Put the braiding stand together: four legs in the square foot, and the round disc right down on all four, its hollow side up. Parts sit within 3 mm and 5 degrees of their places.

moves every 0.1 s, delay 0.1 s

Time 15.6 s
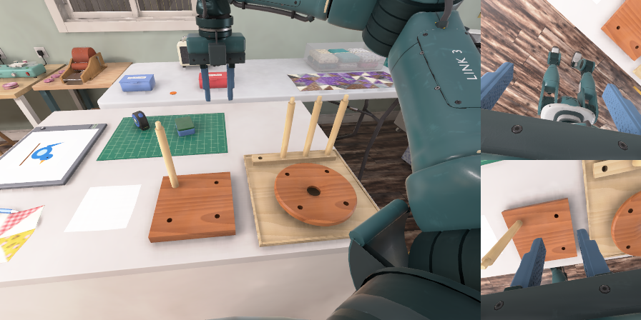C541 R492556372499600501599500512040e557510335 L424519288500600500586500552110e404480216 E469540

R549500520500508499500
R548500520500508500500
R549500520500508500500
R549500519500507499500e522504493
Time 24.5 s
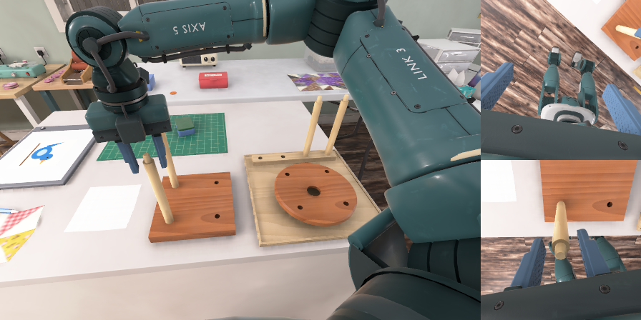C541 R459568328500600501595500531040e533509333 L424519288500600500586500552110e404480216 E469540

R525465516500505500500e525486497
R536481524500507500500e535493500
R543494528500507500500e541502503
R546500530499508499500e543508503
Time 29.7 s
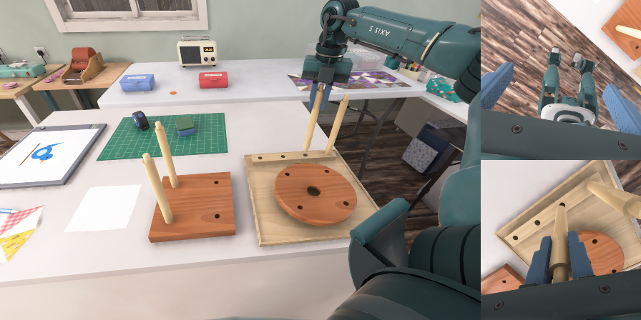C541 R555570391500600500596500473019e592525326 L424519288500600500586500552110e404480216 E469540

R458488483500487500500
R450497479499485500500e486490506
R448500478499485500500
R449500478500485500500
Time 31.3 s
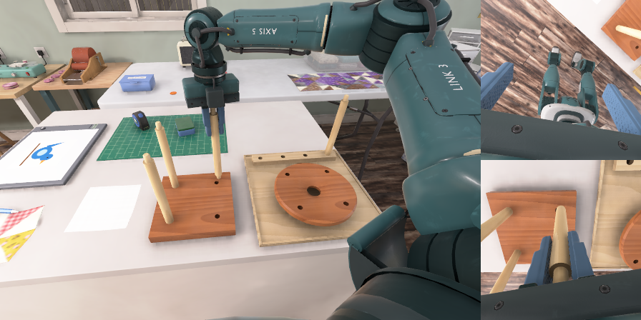C541 R486574362500600500595500531019e557516337 L424519288500600500586500552110e404480216 E469540

hold
hold
hold
R501500500
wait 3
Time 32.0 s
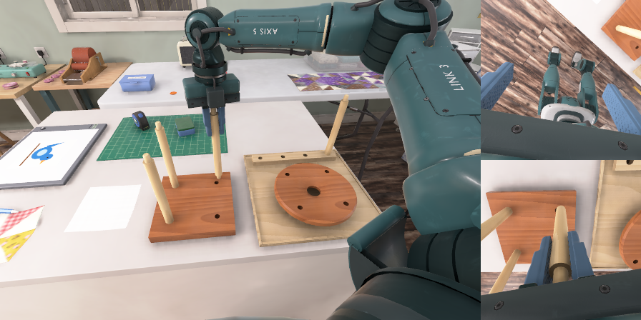C541 R487574362500600500595500531019e557516337 L424519288500600500586500552110e404480216 E469540

R499500500
R498501498
R497502496
R497502496
R498502497
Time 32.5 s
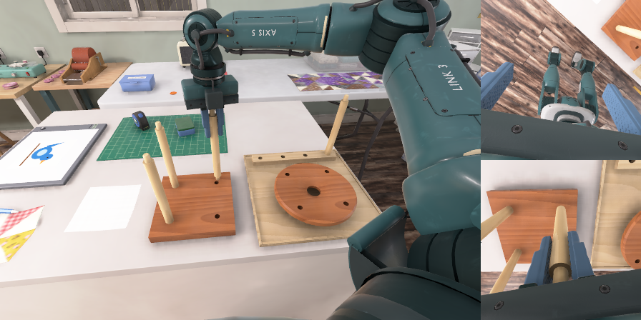C541 R486574361500600500595500531019e557516337 L424519288500600500586500552110e404480216 E469540

R498502497
R498503498
R499504499
R500505499
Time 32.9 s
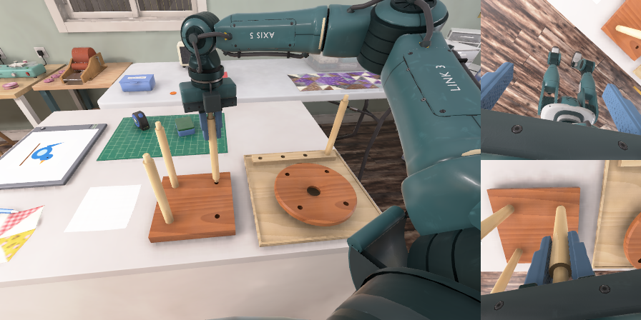C541 R485575360500600500595500531019e556517337 L424519288500600500586500552110e404480217 E469540

R500505500
R500505500
R500505500
R500505500
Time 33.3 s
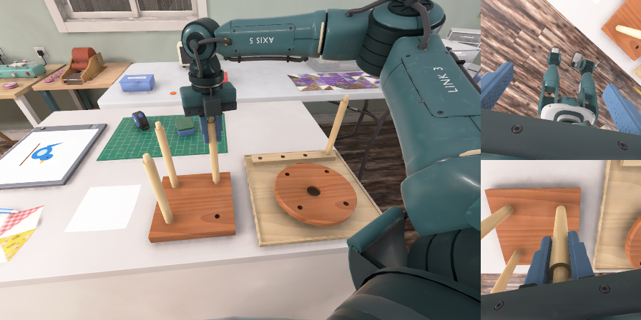C541 R485578360500600500595500531019e556518338 L424519288500600500586500552110e404480216 E469540

R500505500
R500505500
R500505500
hold
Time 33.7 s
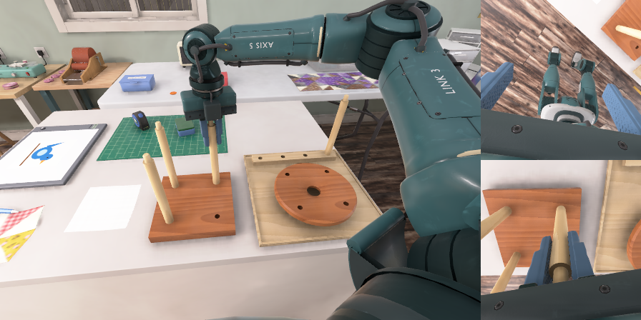C541 R485580360500600500595500531019e556519338 L424519288500600500586500552110e404480216 E469540

hold
R500502500500500500521
hold
hold
hold
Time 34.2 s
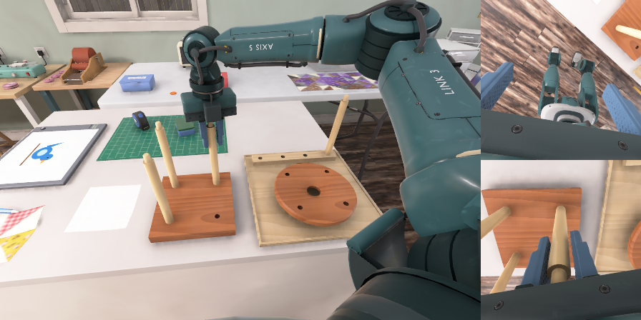C541 R485581360500600500595500531029e556519338 L424519288500600500586500552110e404480217 E469540

hold
hold
hold
hold
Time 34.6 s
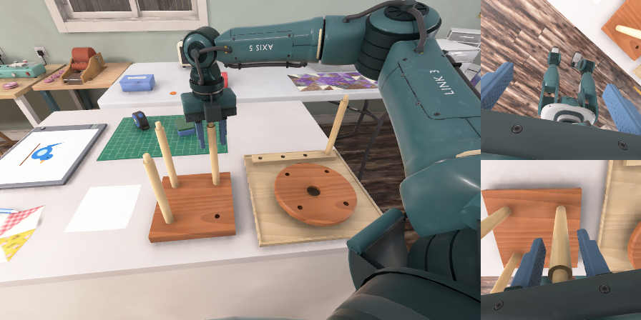C541 R485581360500600500595500531040e556519338 L424519288500600500586500552110e404480216 E469540

R500487500
R500473500
R501459500e499482494
R504452501e499479492
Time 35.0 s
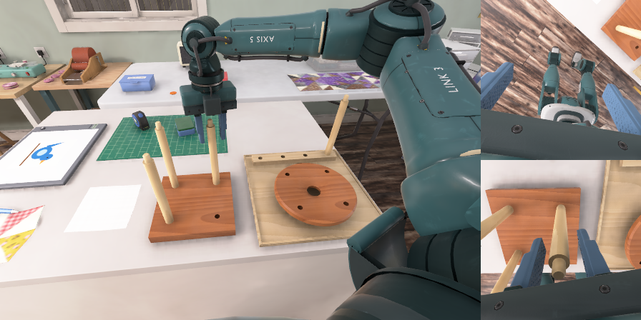C541 R485575360500600500595500531040e557517337 L424519288500600500586500552110e404480216 E469540

R516456506500504500500
R531468511500508500500
R544482516500510500500
R551494519500511500500
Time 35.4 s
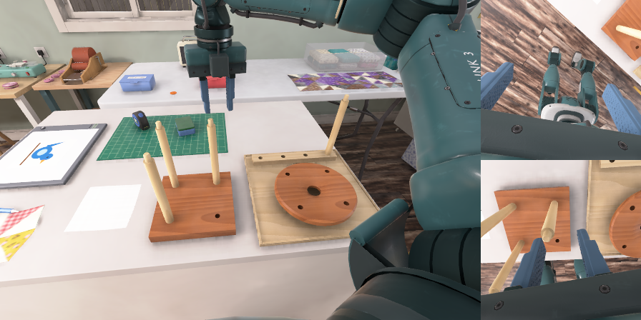C541 R492557363500600500597500525040e561510334 L424519288500600500586500552110e404480217 E469540

R552500519500512499500e535507492
R553501520499513499500e533507491
R552501520500512500500e530509491
R553501520500512500500
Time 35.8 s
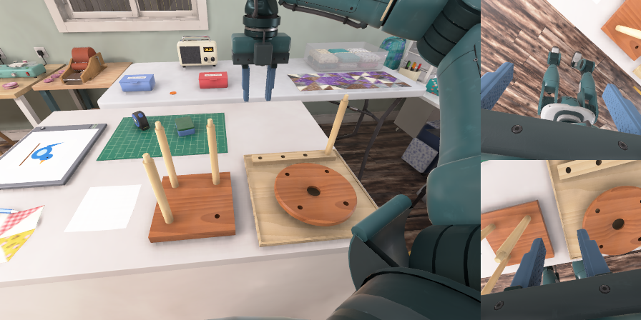C541 R517556372500600500600500505040e580515330 L424519288500600500586500552110e404480216 E469540

R553500519500512499500
R552500519500513499500
R551500519500512500500
R552500520500512500500
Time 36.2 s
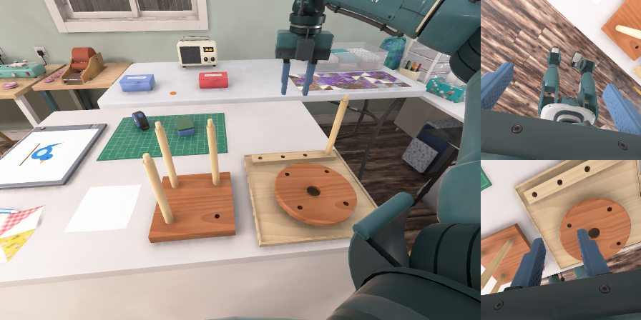C541 R541556380500600500599500486040e590520326 L424519288500600500586500552110e404480216 E469540

R553500520500512499500e512504492
R552500519500512499500
R549500518501512499500
R545502517501511500500
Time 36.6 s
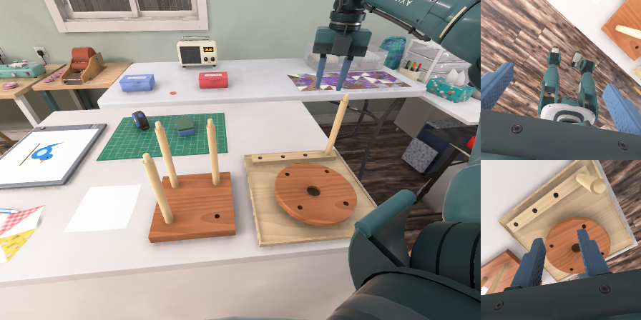C541 R561556388500600499596500471040e593521324 L424519288500600500586500552110e404480216 E469540

R531506512500507500500
R516510507500504499500
R506507503
hold
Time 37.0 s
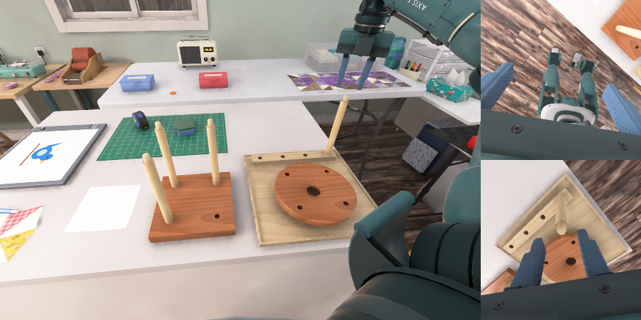C541 R575558393500600499591500459040e594523323 L424519288500600500586500552110e404480216 E469540

R500500500
hold
R499502500
R499512500
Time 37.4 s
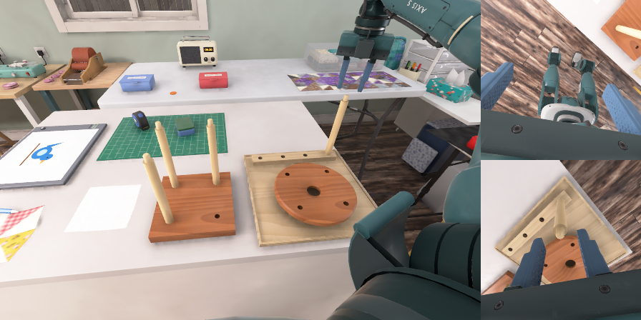C541 R575559393500600500591500459040e595523323 L424519288500600500586500552110e404480216 E469540

R499525500
R500537500
R500543500
R500536500
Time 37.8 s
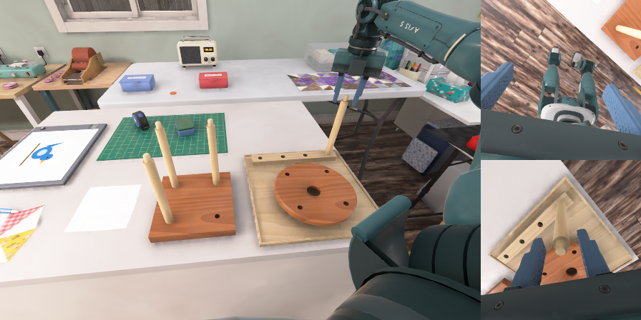C541 R575574393501600500591499459040e597529322 L424519288500600500586500552110e404480216 E469540

R499525500
R499512500
hold
hold
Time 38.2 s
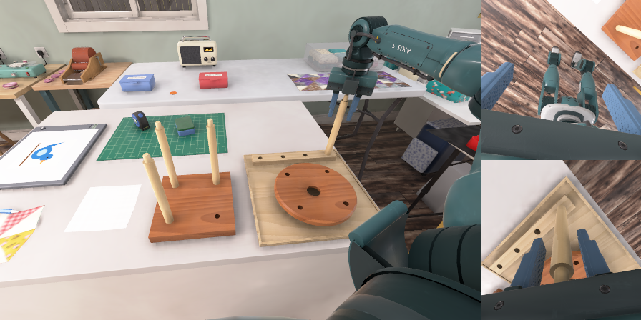C541 R575580393500600500591500459040e598531322 L424519288500600500586500552110e404480217 E469540

R500499500500500500460
hold
hold
hold
hold
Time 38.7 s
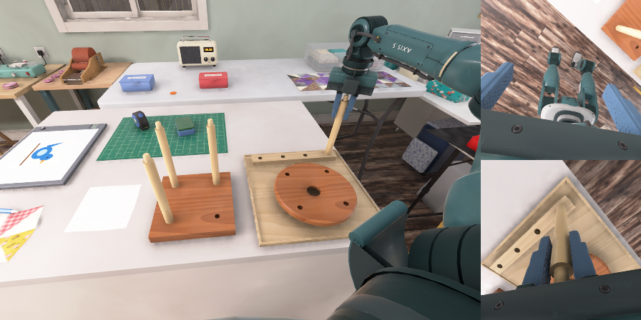C541 R575580393500600500591499459020e598531322 L424519288500600500586500552110e404480216 E469540

hold
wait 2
R500491500e499493499
R500480500
R499470499
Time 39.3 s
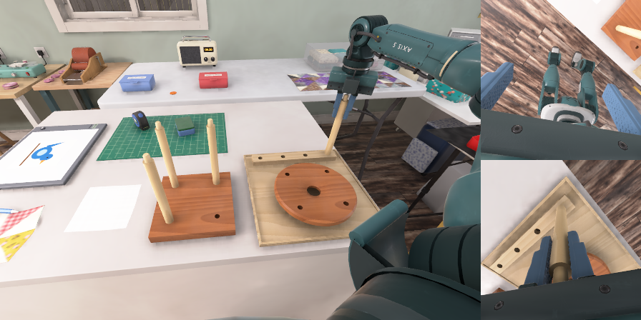C541 R575579393500600500591499459019e598530322 L424519288500600500586500552110e404480216 E469540

R495467496500499500500
R481474487500494500500
R466486476500490500500
R459495470500488500500
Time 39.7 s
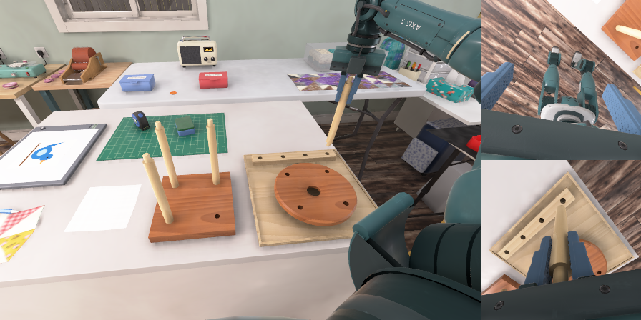C541 R569566389500600500594500465019e598526321 L424519288500600500586500552110e404480216 E469540

R458499469499488501500
R458500470499488501500
R457500470499487500500e497494501
R456501469499487500500
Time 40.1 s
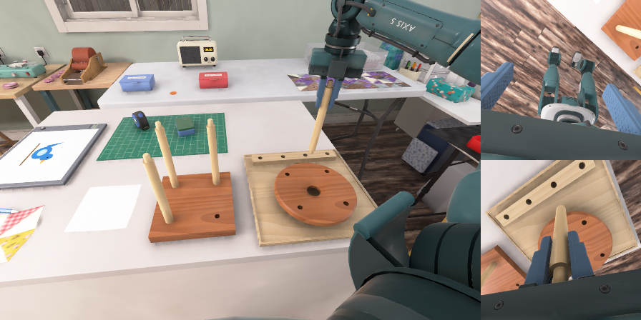C541 R553565378500600500598500480019e599527321 L424519288500600500586500552110e404480217 E469540

R457500469500488500500
R457501470500488501500
R457501469499487501500
R457500469499487500500e482486509
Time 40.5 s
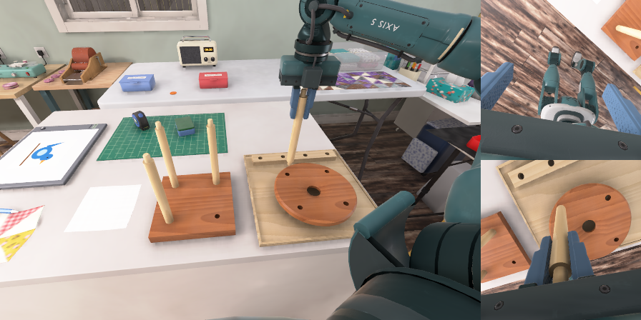C541 R532565363500600500600500501019e593523324 L424519288500600500586500552110e404480217 E469540

R457500470500488500500e479484510
R456501470500488501500e475485511
R457502469499488501500e473486511
R458506470499490500500e470487511
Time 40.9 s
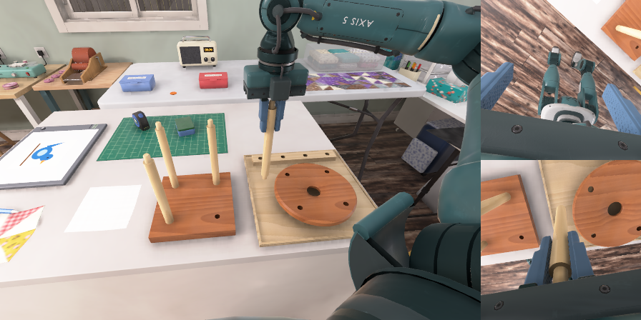C541 R515565351500600501598500518019e586518327 L424519288500600500586500552110e404480217 E469540

R458510471500492500500e468489511
R462514473500495501500e468492510
R467516476499497501500e471495508
R476514483
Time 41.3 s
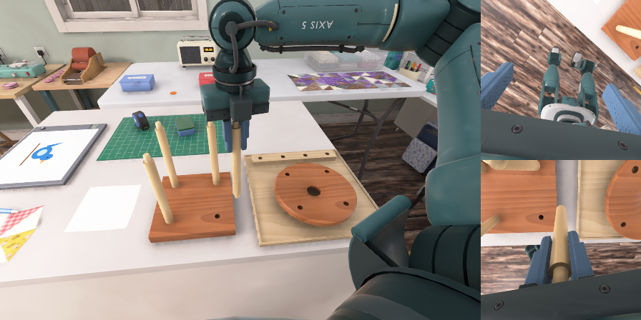C541 R498569338500600500595500530019e572513332 L424519288500600500586500552110e404480217 E469540

R485510489
R493505495
R498502499
hold
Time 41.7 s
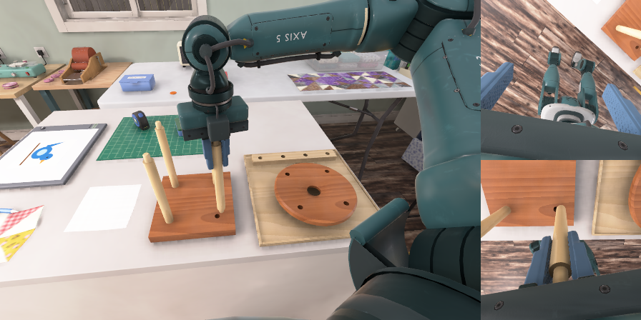C541 R490574333500600500595500531019e565512334 L424519288500600500586500552110e404480217 E469540

hold
hold
R498500499
R497501498
R496502497
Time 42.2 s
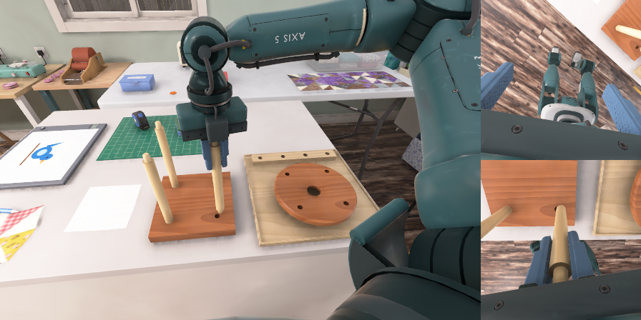C541 R489574333500600500595500531019e565512334 L424519288500600500586500552110e404480216 E469540

R496502497
R496502497
R497503498
R499504499
